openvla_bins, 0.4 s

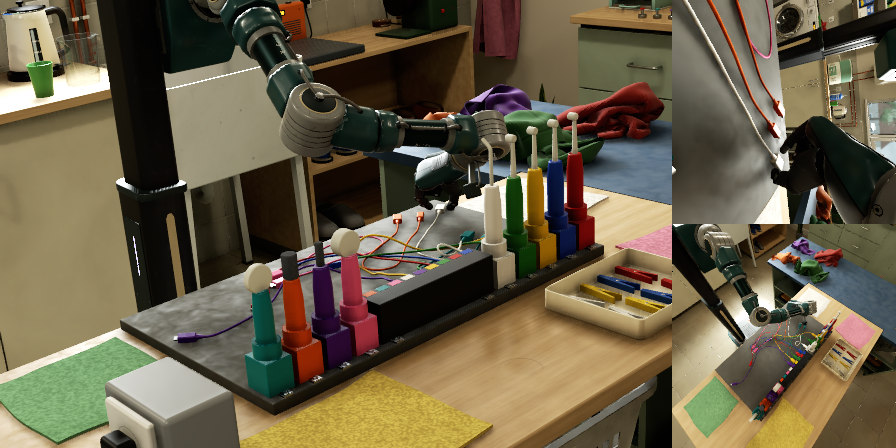R 199 -37 2034, 18 56 81, -97 -4 25, 13, tips 15 27 125, 16 67 125, 6 43 74, -10 40 66, -21 39 60. Base. Camera 710, -8 -94 -34

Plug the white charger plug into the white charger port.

128 133 130 128 128 128 36 129 128 128 128 128 128 128 128 128 128 128 128 128 128 128 128 128 128
